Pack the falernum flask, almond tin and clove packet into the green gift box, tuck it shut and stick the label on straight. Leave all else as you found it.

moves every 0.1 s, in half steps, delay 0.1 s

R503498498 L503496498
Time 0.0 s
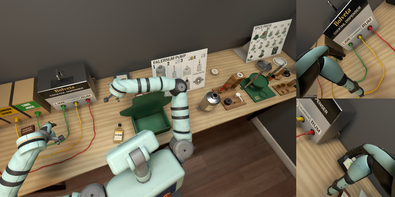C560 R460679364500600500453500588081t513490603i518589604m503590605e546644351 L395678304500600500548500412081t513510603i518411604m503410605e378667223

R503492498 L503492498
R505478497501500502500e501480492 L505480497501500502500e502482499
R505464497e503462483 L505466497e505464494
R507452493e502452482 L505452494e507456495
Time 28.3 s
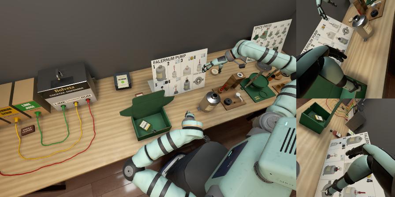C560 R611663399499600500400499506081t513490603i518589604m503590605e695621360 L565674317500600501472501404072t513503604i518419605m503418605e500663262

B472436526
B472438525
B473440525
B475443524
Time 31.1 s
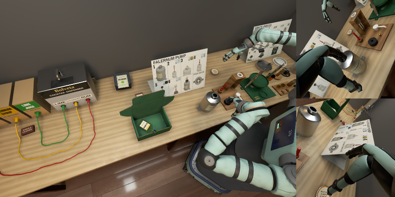C560 R655673434500600499401500487081t513490603i518589604m503590605e744622408 L626674338500600501492501400072t513503604i518419605m503418605e573663271

R504578544503506500500
R503578542503506500500
R504578541
R504574541502504499500
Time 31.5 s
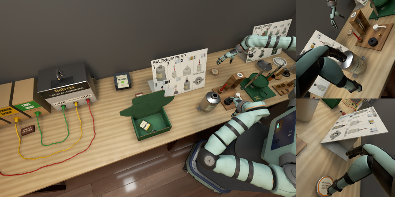C560 R655692444500600499400500491081t513490603i518589604m503590605e739627412 L626674338500600501492501400072t513503604i518419605m503418605e573663271

R503568539502506499500
R503556529
R504538519501502502500
R501516509
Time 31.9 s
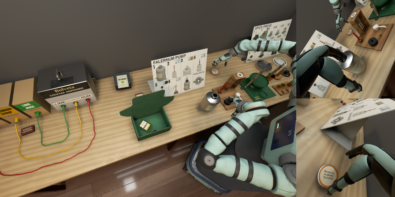C560 R656707452501600499400500493081t513490603i518589604m503590605e733634415 L626674339500600501492501400072t513503604i518419605m503418605e573663271

R500502500
hold
hold
hold
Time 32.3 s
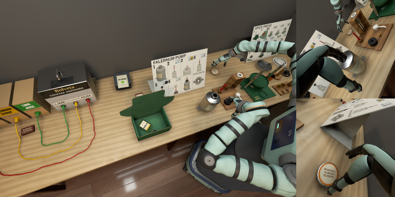C560 R656708453500600500400500494081t513490603i518589604m503590605e732636416 L626674338500600501492501400072t513503604i518419605m503418605e573663271

hold
R500524497e488506504
R500552497502502499500e480520509
R499558498e486536508 Le500502500
R500554497e490546507
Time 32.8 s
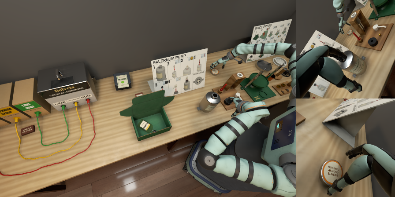C560 R656716453501600500400501495081t513490603i518589604m503590605e730637417 L626674338500600501492501400072t513503604i518419605m503418605e573663271

R500546497e495544503
R502538496
R502520496
hold
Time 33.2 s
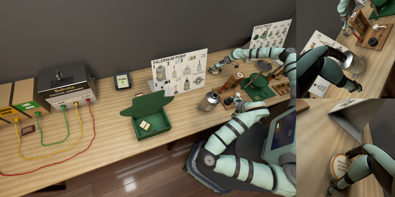C560 R656727453500600500400500495081t513490603i518589604m503590605e729646418 L626674339500600501492501400072t513503604i518419605m503418605e573663271

hold
R500496497
hold
Rt500505501i500495501m500495500
hold
Ri500495501m500495500
Rt500506500i500495500m500495500
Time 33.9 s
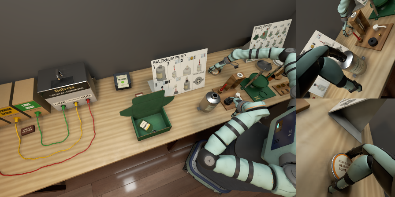C560 R656727453500600500400500495079t513494604i518584605m503586605e729646418 L626674338500600501492501400072t513503604i518419605m503418605e573663271

Rt500506500i500495500m500495500
Ri500496500m500495500
Rt500505500i500496500m500495500
Rt500503500i500498500m500495500
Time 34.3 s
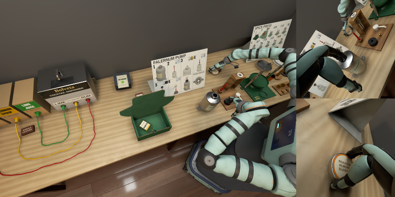C560 R656727453500600500400500495068t513500604i518579605m504581605e729646418 L626674338500600501492501400072t513503604i518419605m503418605e573663271

Rt500501500i500501500m500495500
Ri500501500m500499500
Rt500510500i500494500m500498500
Rt500520500i500488501m500495500
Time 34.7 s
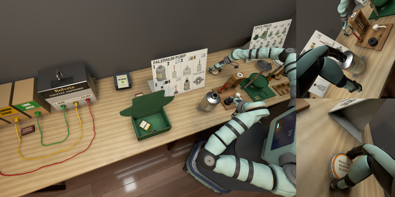C560 R656727453500600500400500495066t513500604i518580605m503578605e729646418 L626674338500600501492501400072t513503604i518419605m503418605e573663271

Rt501526499i500484501m500492500
hold
R500486497t501524498i499483500m500490500
R500470497
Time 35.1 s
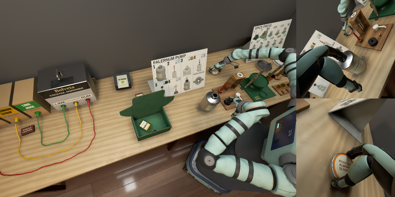C560 R656726453500600500400500495062t513503605i518578606m503578605e729646418 L626674338500600501492501400072t513503604i518419605m503418605e573663271

R497450492500498500500
R492434481501496502500
R484422467500496500500
R476414451500496500500
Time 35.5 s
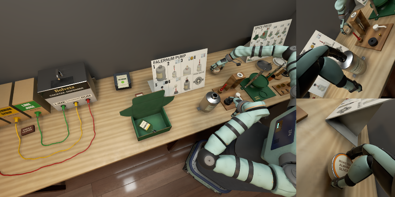C560 R655715451500600501400500493062t513503605i518577606m503577605e732639416 L626674339500600501492501400072t513503604i518419605m503418605e573663271

R472408442500494500500
R472406442
R473404443498496501500
R473404443498494501500
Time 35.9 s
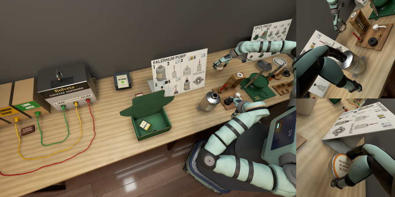C560 R649695439500600501401500490062t513503605i518577606m503577606e736630414 L626674338500600501492501400072t513503604i518419605m503418605e573663271

R472404446497494500500
R472406446499494498500
R476418451500494500500
R481436462
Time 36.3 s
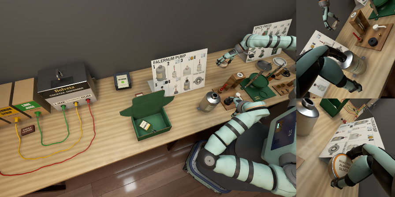C560 R644678429500600501401500486062t513503605i518577606m503577606e736627413 L626674338500600501492501400072t513503604i518419605m503418605e573663271

R489458474498498501500
R496480488
hold
hold
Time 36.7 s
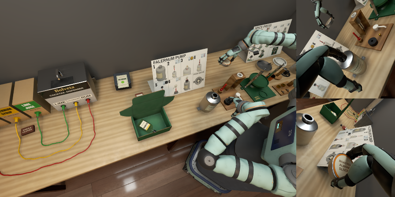C560 R641668424500600501401500484062t513503605i518577606m503577606e735625413 L626674338500600501492501400072t513503604i518419605m503418605e573663271

hold
hold
R499496496
R498496494
hold
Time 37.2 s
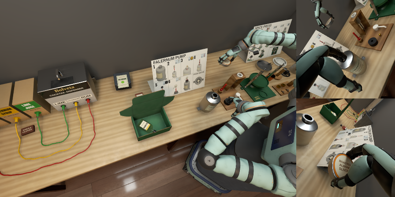C560 R641669424500600500401500484062t513503605i518577606m503577606e734625413 L626674338500600501492501400072t513503604i518419605m503418605e573663271

hold
hold
B500501499
B501505497
B503510495
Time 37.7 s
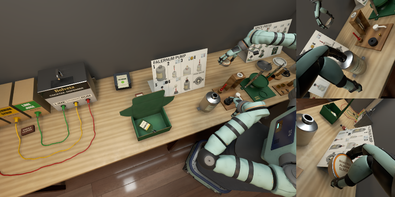C560 R641669423500600500401500484062t513503605i518577606m503577606e734625412 L626674339500600501492501400072t513503604i518419605m503418605e573663271

B504515492
B505521488
Ri498484500m502491499 B506526485
B508531483
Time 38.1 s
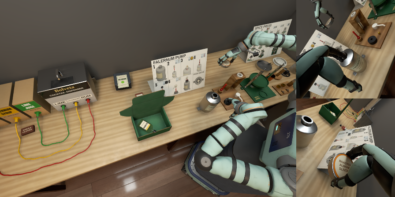C560 R639669420500600500401500487062t513503605i518577606m503577606e731625404 L621674335500600501489501401072t513503604i518419605m503418605e565663268

B509536480
B510540477
B512544475
B513548473
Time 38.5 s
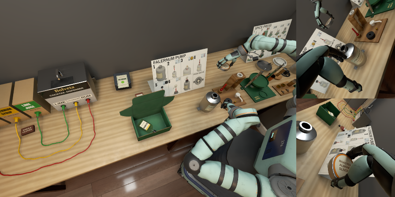C560 R634669411500600500400500494062t513503605i518577606m503578605e725625389 L611674328500600501483501402072t513503604i518419605m503418605e550663265

B513552471
B514555469
B516558467
B517561466
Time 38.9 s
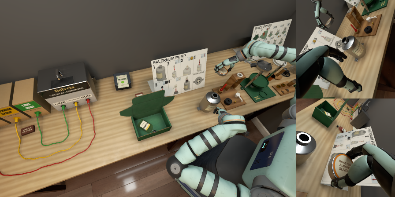C560 R628669401500600500400500502062t513503605i518577606m503578605e718625374 L599674320500600501475501403072t513503604i518419605m503418605e535663263

B517564465
B518566463
B518567462
B518568461
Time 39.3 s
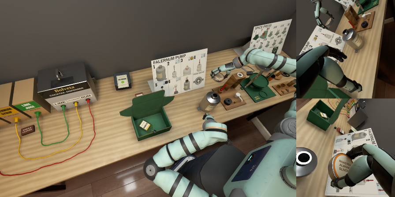C560 R617669387500600500401500514062t513503605i518577606m504578605e701625346 L577674311500600501463501407072t513503604i518419605m503418605e504663262

B519569461
B519569461
B519570461
B519569461
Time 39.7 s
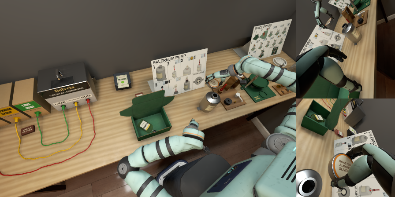C560 R604669375500600500404500526062t513503605i518577606m504577605e683625324 L556674304500600501452501412072t513503604i518419605m503418605e477663265

B519568461
B519567462
B518566463
B517564464
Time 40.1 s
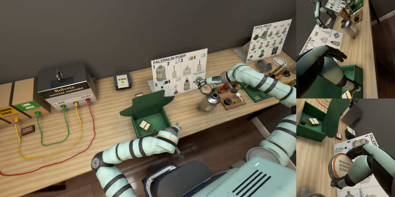C560 R590669365500600501407500538062t513503605i518577606m504577605e663625305 L534674300501600501442501419072t513503604i518419605m503418605e451663271

B516561466
B516558468
B515556469
B514552470
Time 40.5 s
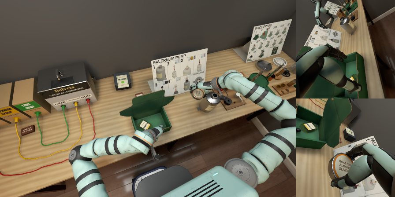C560 R579668358500600501411500546062t513503605i518577606m504577605e648625293 L516674298501600501434501425072t513503604i518419605m503418605e434663276

B513548472
B511544475
B510540478
B509536480
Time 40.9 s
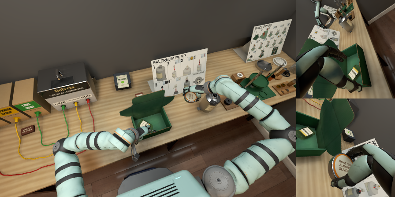C560 R568669352500600500416500554062t513503605i518577606m504577605e631625282 L500674299501600501428501431072t513503604i518419605m503418605e417663283

B508531483
B507526486
B505521488
B504516491
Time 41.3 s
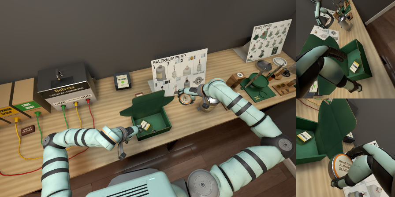C560 R560668349500600501419500558062t513503605i518577606m504577605e620625276 L489674300501600501424501435072t513503604i518419605m503418605e405663289

B503510494
B501505497
hold
hold
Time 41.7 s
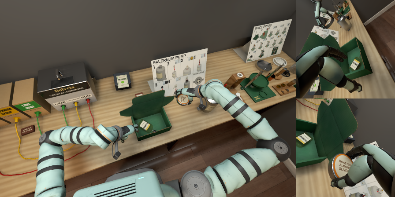C560 R557668349500600500420500560062t513503605i518577606m504577605e616625274 L486674300501600501423501436072t513503604i518419605m503418605e402663291

hold
hold
hold
R477514492500498500500 L469502507500494500500t500496500i500503500m500503500
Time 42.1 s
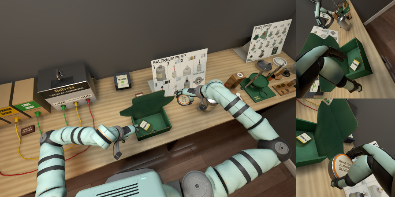C560 R558669349500600500420500560062t513503605i518577606m504577605e615625274 L487674300501600501423501436072t513503604i518419605m503418605e402663291

R459536483500496500500 L439508518500488500500t500495500i500505500m500505500
R443552474500496500500 L418512526500484500500i500504500e434524454
R433564471500496500500 L404514530500480500500t500494501i500503501m500502500e430528442
R429570472500494500500 L399516529500478500500t500499500i500501500m500501500e430524434
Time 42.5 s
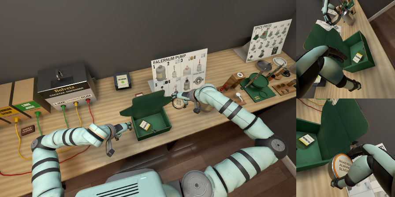C560 R550677346500600500419500558062t513503605i518577606m504577605e615627276 L475676304501600500428501430064t513499605i518423605m503422605e392666284

R429570472500494500500 L397518528501478502500e435522431
R425568477500494500500 L397518528501476502500e441520429
R424564485500494500500 L398516525500476500500i500499500e449516426
R444572490500496500500 L396518522500476500500e456514426
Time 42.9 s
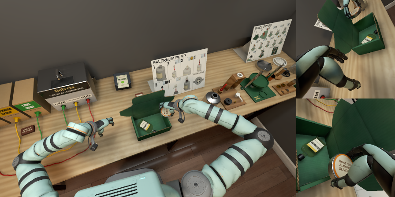C560 R532695340500600500416501554062t513503605i518577606m504577605e609636289 L450681312501600501443501418062t513498605i518424605m503423605e374672264

R468578493501496502500 L393520518500476503500e461512427
R488574496 L395520514500476503500e468510430
R499566498 L396518512501474502500e474510431
R500560497 L396520509501474502500e478510433
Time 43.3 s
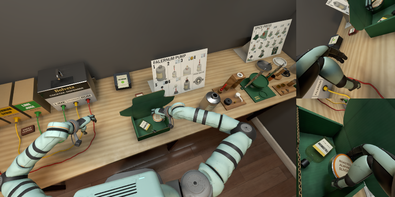C560 R526710339500600499415500552062t513503605i518577606m504577605e606643293 L429685315501600500457501410062t513498605i518423606m503423605e368674252

R502554499 L396520504501474502500e484508438
R502546499 L393520504500474500500e489508442
R500536497 L393522504498474501500e492508450
R500518497 L395522503500474503500e495508457
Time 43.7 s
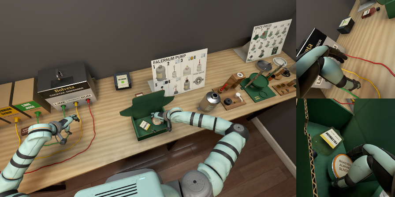C560 R526724339500600500415500552062t513503605i518577606m504577605e605652295 L402691317502600500478501402062t513498605i518423606m503423605e363676234

R502504499 L396520502501474502500e499510464
L395520503501474502500e502510472
L396522504500474503500e502510482
L396522504498474501500e503510491
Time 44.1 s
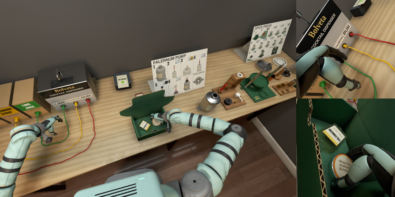C560 R526726339500600500415500552062t513503605i518577606m504577605e605652295 L382695318501600501495501400062t513498605i518423606m503423605e363678228

L394522506500474500500
L395520507501474502500
L396520509501474502500
L396520509500474503500
